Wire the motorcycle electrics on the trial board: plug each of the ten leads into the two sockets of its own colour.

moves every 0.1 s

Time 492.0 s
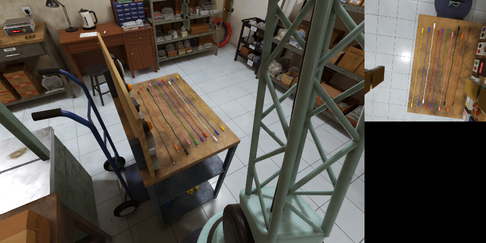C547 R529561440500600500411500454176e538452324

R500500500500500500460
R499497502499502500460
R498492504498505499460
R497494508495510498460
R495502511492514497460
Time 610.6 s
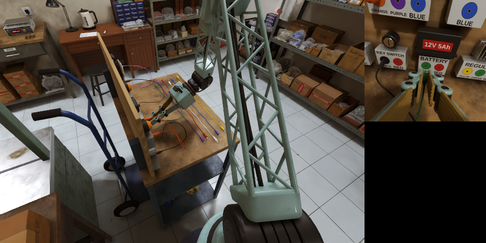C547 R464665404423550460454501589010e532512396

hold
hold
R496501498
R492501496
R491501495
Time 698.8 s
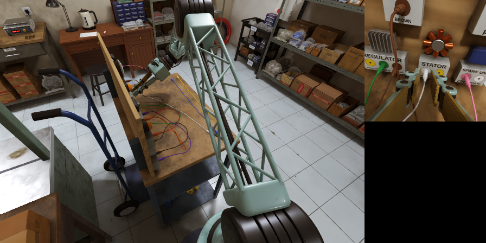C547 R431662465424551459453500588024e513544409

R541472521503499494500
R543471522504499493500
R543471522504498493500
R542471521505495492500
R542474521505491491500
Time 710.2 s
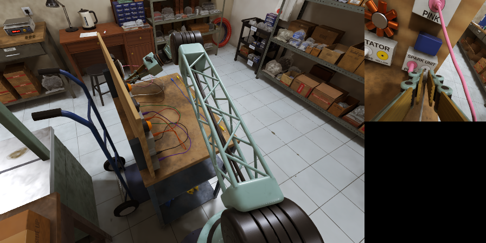C547 R412665497416547474458474587010e507574416

R496500498
R496500498
R496500498
R496500498
hold
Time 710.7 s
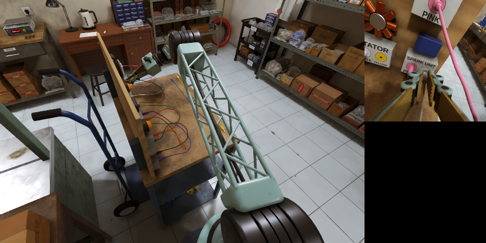C547 R410665496416548474458474587010e506573415

hold
hold
R496501498
R493501496
R491501495500500501500
R490501495
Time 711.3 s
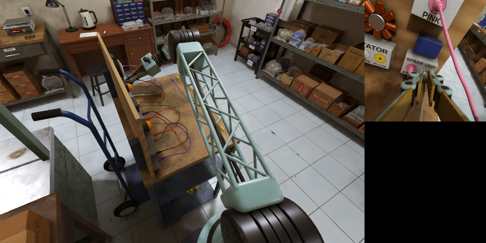C547 R409665495416547474459474587010e505572415

hold
hold
hold
R497500498
R499500499
R500500500500500500500
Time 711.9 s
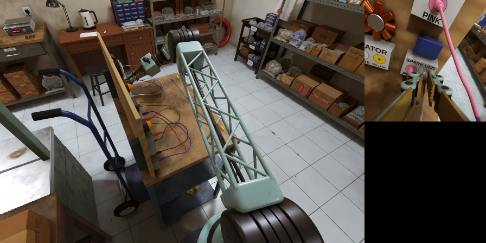C547 R408665495416547475459474587010e505572415

R501500500
hold
R500500500
hold
hold
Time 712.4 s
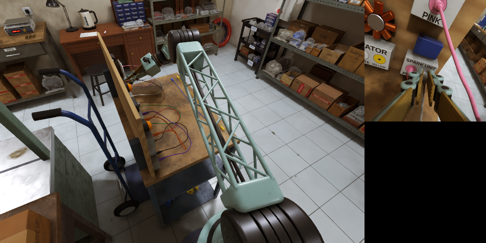C547 R408665495416547474459474587010e505572415

hold
R501500500500500500513
hold
hold
hold
R501498501
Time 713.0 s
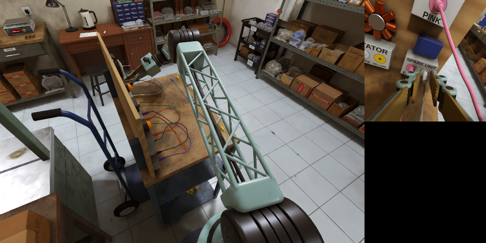C547 R409665495416547474459474587024e505572415

R509493505500500499500
R520487510501500497500
R531479516502500495500
R537473520503499493500
R541471521504499491500
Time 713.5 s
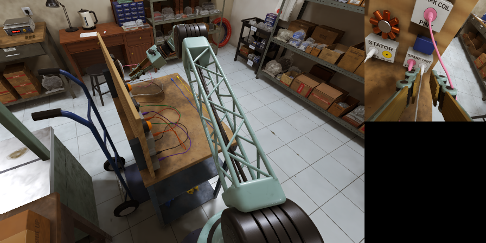C547 R422656502420554476457474586024e511567415

R542471520505500490500
R543471520505500489500
R543472520505499488500
R544474519505498488500
R546475515506496487500
